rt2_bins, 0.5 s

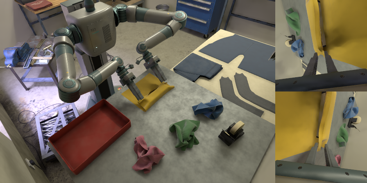R 601 -103 54, 76 0 -65, 65 0 76, 26. L 599 121 52, 76 1 -65, -65 -1 -76, 26. Base. Camera 1134 -585 887, -51 45 -73, 70 71 -5

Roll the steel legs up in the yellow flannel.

0 115 128 130 128 128 128 203 115 127 130 128 128 128 203 128 128 128
